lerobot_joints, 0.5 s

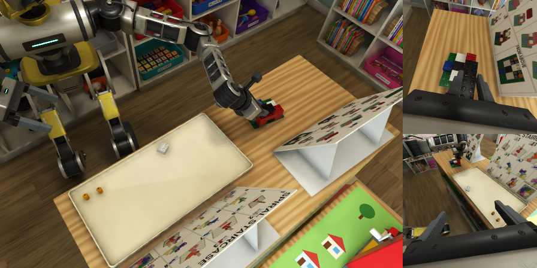R joints 56 33 -24 134 -98 88 -1, 362 -43 238, 31 76 -57, 95 -25 19, 110. L joints 69 58 -62 75 -150 104 95, 499 567 94, 0 72 -69, 100 0 0, 31. Torso joints 267. Camera 973 78 902, -48 27 -83, 44 90 4
{"right_j1.pos": 55.6, "right_j2.pos": 33.2, "right_j3.pos": -24.4, "right_j4.pos": 133.7, "right_j5.pos": -97.9, "right_j6.pos": 87.7, "right_j7.pos": -1.1, "right_grip.pos": 100, "left_j1.pos": 69.4, "left_j2.pos": 57.7, "left_j3.pos": -62.2, "left_j4.pos": 74.7, "left_j5.pos": -149.9, "left_j6.pos": 104.4, "left_j7.pos": 94.6, "left_grip.pos": 28, "t1.pos": 267.4}

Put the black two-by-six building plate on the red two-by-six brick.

{"right_j1.pos": 55.6, "right_j2.pos": 33.2, "right_j3.pos": -24.4, "right_j4.pos": 133.7, "right_j5.pos": -97.8, "right_j6.pos": 87.8, "right_j7.pos": -1.1, "right_grip.pos": 100, "left_j1.pos": 72.8, "left_j2.pos": 59.7, "left_j3.pos": -68.9, "left_j4.pos": 67.7, "left_j5.pos": -146.3, "left_j6.pos": 96.3, "left_j7.pos": 92.5, "left_grip.pos": 0, "t1.pos": 267.0}
